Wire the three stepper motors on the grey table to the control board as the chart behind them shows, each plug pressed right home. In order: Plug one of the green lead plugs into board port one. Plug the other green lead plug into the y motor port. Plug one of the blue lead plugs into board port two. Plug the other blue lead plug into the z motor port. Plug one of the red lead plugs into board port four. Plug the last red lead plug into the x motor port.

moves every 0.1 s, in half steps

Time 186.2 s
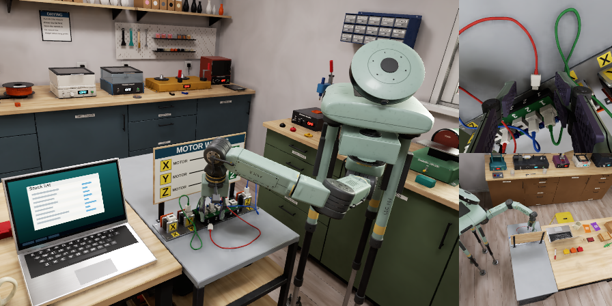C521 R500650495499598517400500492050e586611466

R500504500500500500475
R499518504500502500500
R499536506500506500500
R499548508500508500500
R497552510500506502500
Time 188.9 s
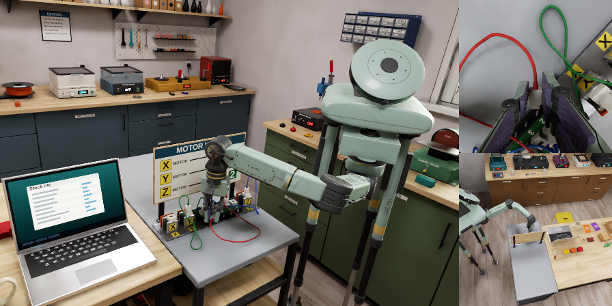C521 R500653496499600498404499527017e585608468

R508488489481534505500e511492496
R505488491483534508500
R505488491483534508500
R507488491482532510500
R507488493484532510500
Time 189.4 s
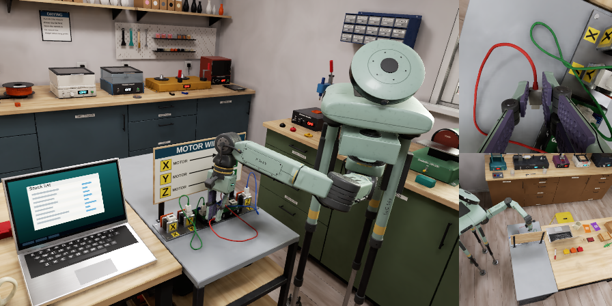C521 R502650494489598484416499554017e590605466

R505488491486534512500
R505488491486534512500
R507488491486532514500
R505488493486532514500
R505488493488532514500
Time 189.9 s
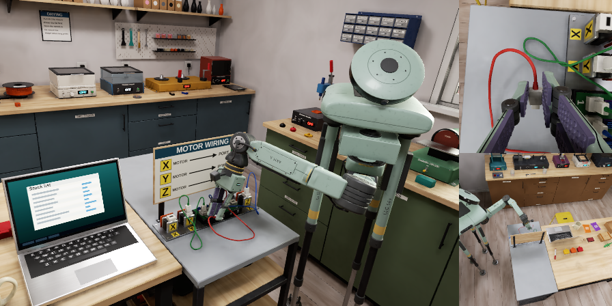C521 R504647492471593477436499577017e599604462

R505488493490534515500
R507488491491534517500
R507488491491532517500
R507488493491532517500
R505488493491534519500
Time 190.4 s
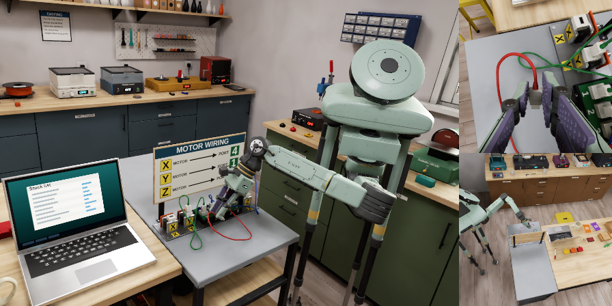C521 R505643490451585481462499593017e611607456

R505488493495534520500
R505488493497532520500
R505488493497532520500
R505488495497534520500
R503488496497534520500
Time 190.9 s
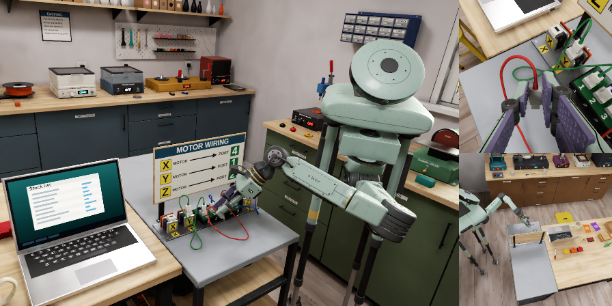C521 R507640488434575495491499600017e625618450

R498490498499532520500
R494492501501532520500
R489494504503532523500
R487494506505532523500
R485494506505532523500
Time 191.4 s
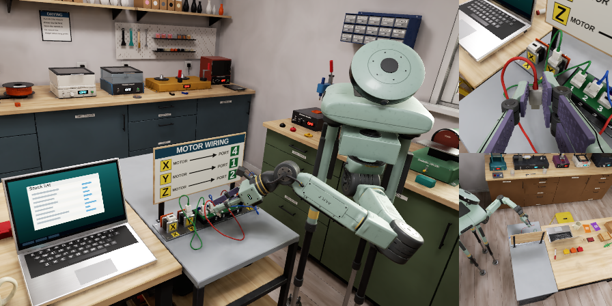C521 R505638489422560517521499598017e632633449

R485494506507532521500
R485496506507532521500
R485494506509532522500
R487496508509532520500
R487494508511532520500
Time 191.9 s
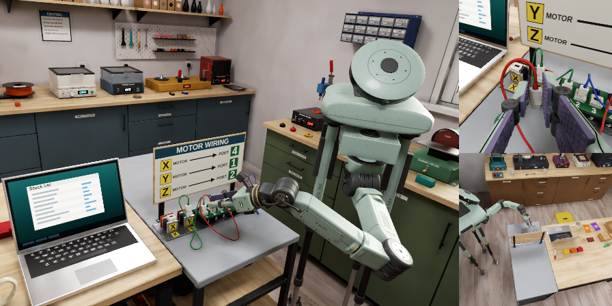C521 R501636490421543544548499588017e629651451

R487494508511530520500
R487494506512530518500
R487496506514532518500
R481496507516532516500
R469500508514530516500
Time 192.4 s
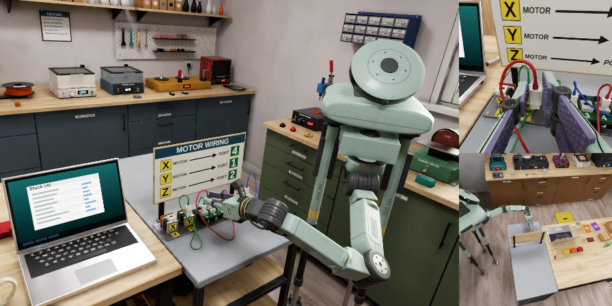C521 R498635492431524569571499571017e619664456

R438510507510522512500
R411522503505512507500
R405526500
R415524498
R436520493
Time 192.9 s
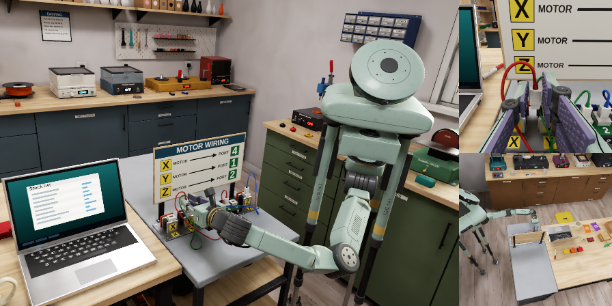C521 R478640493439517578579500562017e598662463

R451516491
R463514491
R473510494
R484506496
hold
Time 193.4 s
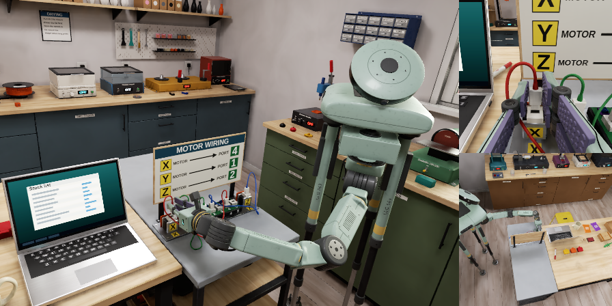C521 R469643491438517577578500563017e590659466

hold
hold
R500508502509500505500
R499516504517500511500
R497520504515500508500
